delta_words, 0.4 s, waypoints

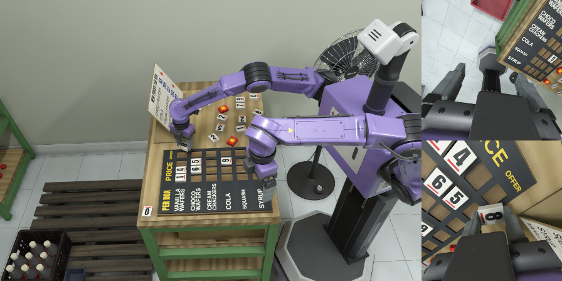R -168 1177 1030, 0 100 0, -88 0 47, 43. L 96 858 597, 0 100 0, -35 0 94, 94. Base. Camera 1262, -4 75 66, 100 5 0

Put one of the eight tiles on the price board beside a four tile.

R left 16 down 19 near 61 ccw 28 close 10 L right 0 B500500500
